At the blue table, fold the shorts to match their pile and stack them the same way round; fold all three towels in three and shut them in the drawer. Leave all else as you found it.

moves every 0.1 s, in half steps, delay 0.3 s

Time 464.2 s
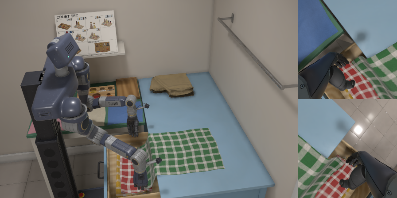C535 R474834541490571570510571430059t515510624i521583626m504584625r488584622l472586609e413780570 L461834634510571430509429430058t515489624i521416626m504417625r488416621l472414609e381788661

hold
hold
hold
hold
hold
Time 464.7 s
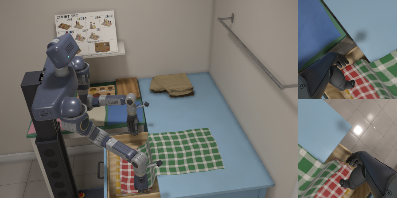C535 R475835537490571570510571430058t515510624i521583626m504584625r488584622l472586609e415781568 L461835637510571430509429430058t515489624i521416626m504417625r488416621l472414609e380787662

R500500502
L500500500
R500500500
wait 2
R503472496500500498500 L502472502500500498500
R509446495501498496500 L505446505501500496500
R516438499499494494500 L514436504503506492500
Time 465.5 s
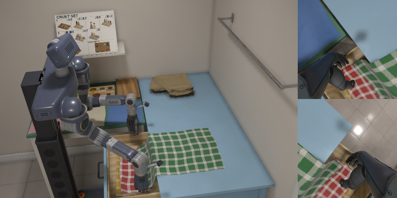C535 R475835537490571570510571430058t515510624i521583626m504584625r488584622l472586609e415780568 L461835638510571430509429430058t515489624i521416626m504417625r488416621l472414609e380787662

R522440501496488489500 L524438504507512491500e533484537
R532448505492480487500 L532448503512520490500
R537456508490472486500 L538458500514528490500
R543462509490470484500 L545462499514530490500
R549468512490470484500 L551464498514530488500
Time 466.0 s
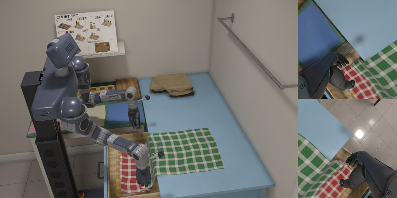C535 R480821537491573568519568429058t515510624i521583626m504584625r488584622l472586609e418779569 L465821639509573433501432426058t515489624i521416626m504417625r488416621l472414609e385785667

R550470514488470484500 L553468496514530488500
R552472514488472484500 L555472496516530488500e558464527
R554476515490472484500 L557476497516528488500e557462523
R554480517490470484500 L557478497514528488500e554464517
R554484515488470484500 L557482497514530488500e549468512
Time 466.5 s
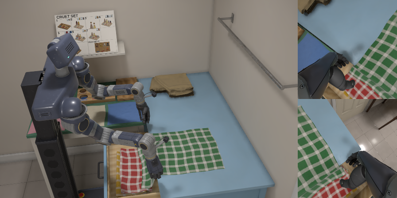C535 R493812540483582555548555432058t515510624i521583626m504584625r488584622l472586609e423779568 L479812639499582442472444422058t515489624i521416626m504417625r488416621l472414609e400777677

R552486514488472484500 L556486495516530486500e545470507
R548490516488472484500 L552490494516528486500
R546494515488470484500 L550492494516528488500
R545496513490470484500 L547494495516530488500
R543498513490472484500 L545498495514530488500
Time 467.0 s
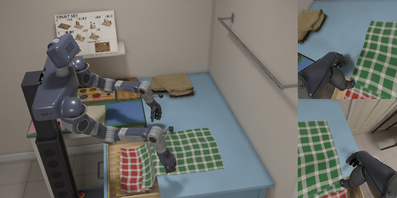C535 R508807544482590541573540444058t515510624i521583626m504584625r488584622l472586609e430776567 L495807639494590456445461427058t515489624i521416626m504417625r488416621l472414609e415767681

R541500512488472484500 L542500492514528488500
R539500512489470482500e509498497 L542500492516528488500
R539502512489470482500 L542502492516530488500
R537504512490472484500 L540504490516530488500e525480496
R537506512490472484500 L540506490516528488500
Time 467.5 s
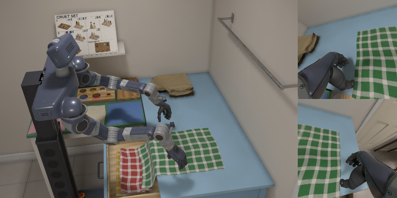C535 R521807547485596525591523465058t515510624i521583626m504584625r488584622l472586609e433776565 L508807638493596472423477441058t515489624i521416626m504417625r488416621l472414609e424762680

R537508512488472484500 L540506490514528488500
R535512511488472484500 L538510490514530488500
R535514511488470484500 L538512490516530486500
R535516511488470484500 L538516490516530486500
R531518511490472484500 L534518487514528488500
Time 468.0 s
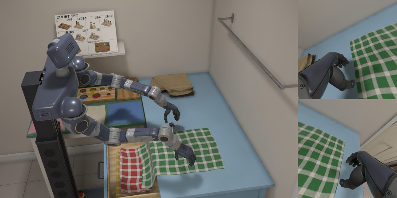C535 R532809551494599512599507490058t515510624i521583626m504584625r488584622l472586609e435776562 L520809636498599487407493463058t515489624i521416626m504417625r488416621l472414609e431757678

R523516508492478487500 L526514490511522492500
R515510504495486491500 L517510495507514493500e513492494
R506504503497492495500 L507504497503506494500
L500498498500502498500
hold
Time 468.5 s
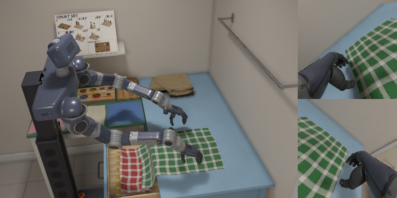C535 R541814553506600502599494515058t515510624i521583626m504584625r488584622l472586609e438777558 L530814634505600500401505488058t515489624i521416626m504417625r488416621l472414609e435756675

hold
R504514501502500502500 L504516501500500502500
R508530503499500504500 L510532502499500504500
R510536504499500504500 L512536500499500504500
R510536504499500504500 L512534502499500504500
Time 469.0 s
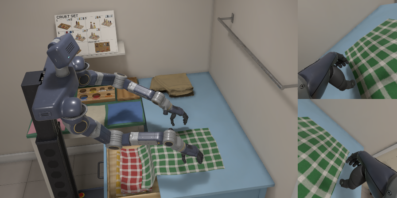C535 R542815553507600501598493517058t515510624i521583626m504584625r488584622l472586609e438777558 L531814634507600501401507490058t515489624i521416626m504417625r488416621l472414609e436755675

R508534503499500504500 L512534504499500504500
R507532505499500504500 L512534502499500504500
R507534505 L512534502
R507534505500500502500 L510532502501500504500
R504524501500500502500 L504524501
